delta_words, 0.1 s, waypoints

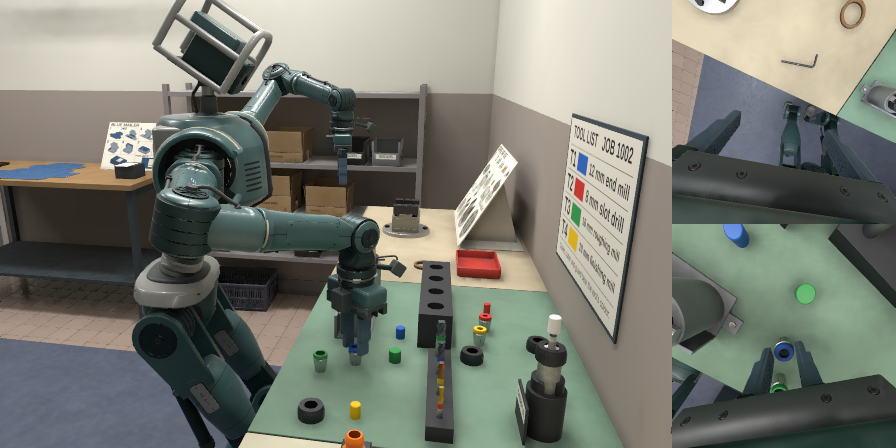R 36 473 874, 0 100 0, 63 0 -78, 29. L 17 282 1491, 0 100 0, 3 0 -100, 110. Base. Camera 512, 0 27 96, 100 0 0

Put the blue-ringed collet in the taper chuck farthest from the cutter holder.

R up 1 tipaway 0 close 29 L right 0 B500501500
